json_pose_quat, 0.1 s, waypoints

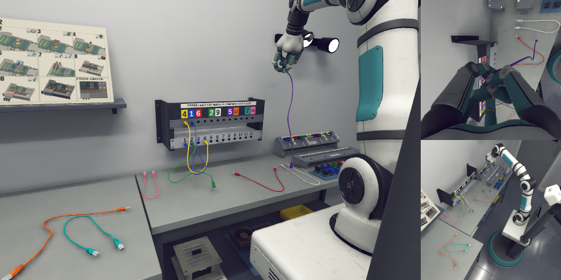R 625 -242 1348, 45 -20 -87, -48 76 -43, 6, tips 0 -4 142, -14 4 115, 4 11 140, -11 13 140, 20 7 90. Base. Camera -142 447 1308, 87 -40 -27, -41 -91 2
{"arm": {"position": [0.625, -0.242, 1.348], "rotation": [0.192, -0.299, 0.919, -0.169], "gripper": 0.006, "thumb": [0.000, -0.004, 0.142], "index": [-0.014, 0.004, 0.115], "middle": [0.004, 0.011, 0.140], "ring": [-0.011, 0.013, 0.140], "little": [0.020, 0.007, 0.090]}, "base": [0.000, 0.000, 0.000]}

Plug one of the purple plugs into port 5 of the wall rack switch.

{"arm": {"position": [0.625, -0.242, 1.346], "gripper": 0.001, "thumb": [0.000, 0.010, 0.129], "index": [-0.019, 0.006, 0.107], "middle": [0.000, 0.000, 0.132], "ring": [-0.006, 0.001, 0.133], "little": [0.020, 0.007, 0.093]}}
